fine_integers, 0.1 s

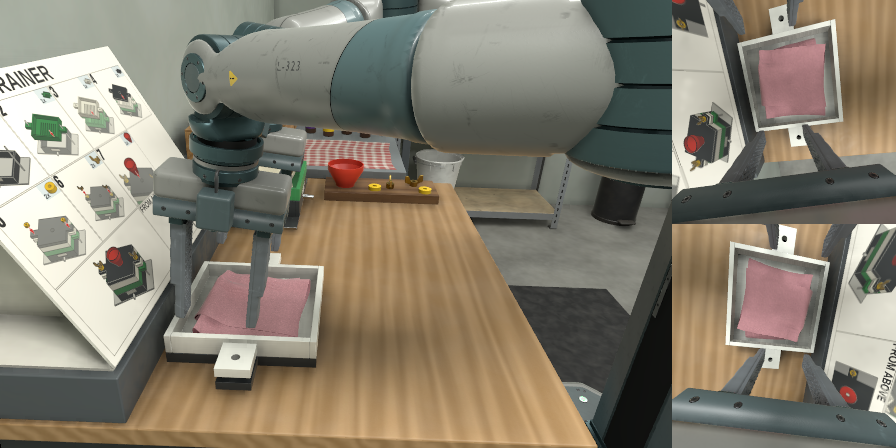R 707 140 80, 11 2 -99, 99 -3 11, 68. L 711 325 80, 12 -3 -99, -99 3 -12, 68. Base. Camera 583 792 406, 0 -91 -42, -100 -1 3
70692,13995,7981,22047,21392,1394,6836,71091,32469,8046,-21370,22052,-1548,6791,0,0,0

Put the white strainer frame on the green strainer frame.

68811,11948,7853,22383,21996,128,7187,68964,34560,7971,-22012,22314,-232,7142,5,-2,1
